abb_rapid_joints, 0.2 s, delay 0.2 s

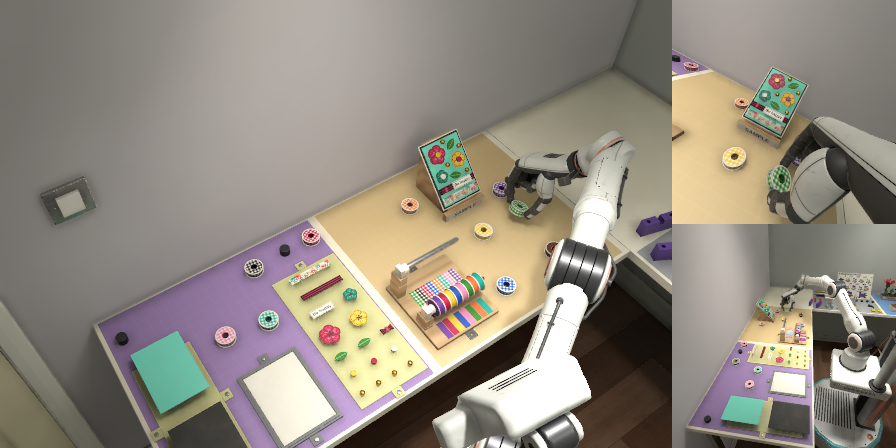R joints 51 49 55 17 83 -93, 621 -453 860, -3 21 -98, 99 16 1, 24, tips 21 34 176, 21 96 178, 10 62 91, -14 58 81, -31 59 73. Torso joints 384. Base. Camera -205 461 2147, 58 -27 -77, -43 -90 0
MoveAbsJ [51.3,49.5,54.8,16.7,83.2,-92.8], vmax, fine, tool0;
g_MoveTo 24.3;
Set_thumb [21.2,33.8,176.3];
Set_index [21.3,96.5,177.7];
Set_middle [9.5,62.4,90.5];
Set_ring [-14.1,58.4,81.1];
Set_little [-30.6,58.8,73.3];
Set_torso [383.7];
Set_base [0.0,0.0,0.0];

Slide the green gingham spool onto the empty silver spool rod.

MoveAbsJ [52.3,52.5,52.2,16.1,99.8,-91.0], vmax, fine, tool0;
g_MoveTo 10.3;
Set_thumb [21.9,43.8,174.5];
Set_index [22.3,87.7,175.8];
Set_middle [9.5,64.4,88.5];
Set_ring [-14.2,60.4,79.0];
Set_little [-30.6,59.8,72.3];
Set_base [0.0,-0.1,0.0];
